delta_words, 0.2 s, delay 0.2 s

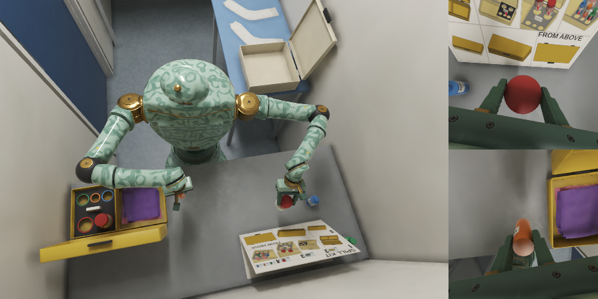R -112 1099 236, 1 100 -1, -96 0 -28, 31. L 343 1101 200, 2 87 -49, -100 1 -2, 55. Base. Camera 1304, 6 93 37, 100 -7 0

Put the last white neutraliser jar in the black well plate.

R right 0 tipaway 0 close 30 L right 0 tipaway 0 close 10 B500484464
